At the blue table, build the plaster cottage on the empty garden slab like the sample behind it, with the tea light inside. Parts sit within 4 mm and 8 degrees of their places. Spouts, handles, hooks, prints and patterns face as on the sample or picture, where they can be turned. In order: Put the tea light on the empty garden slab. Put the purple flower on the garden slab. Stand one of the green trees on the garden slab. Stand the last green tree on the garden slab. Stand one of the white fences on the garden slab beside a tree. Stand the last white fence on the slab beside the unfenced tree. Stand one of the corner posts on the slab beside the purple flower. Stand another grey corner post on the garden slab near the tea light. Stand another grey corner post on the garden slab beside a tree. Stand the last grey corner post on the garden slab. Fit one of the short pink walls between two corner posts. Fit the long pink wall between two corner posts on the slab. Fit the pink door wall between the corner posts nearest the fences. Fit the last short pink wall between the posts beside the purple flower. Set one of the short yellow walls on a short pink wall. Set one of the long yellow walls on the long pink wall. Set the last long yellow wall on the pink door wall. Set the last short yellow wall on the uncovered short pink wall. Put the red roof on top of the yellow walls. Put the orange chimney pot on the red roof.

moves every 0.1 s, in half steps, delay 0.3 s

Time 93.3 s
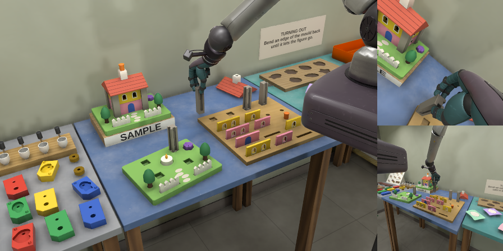C532 R504637531500600500450500587018t515530624i524564625m506562625r490541558l478541552e584524500

R405492393500494500500
R415492386500494500500
R428492376500494500500
R438494372500494500500e433508466
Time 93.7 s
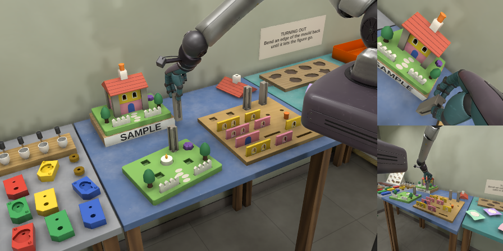C532 R484636518500600500447500585018t515530624i524563625m506562625r490543557l478541552e569527497

R446494369
R452498369500494502500
R456502373
R461508381500494500500
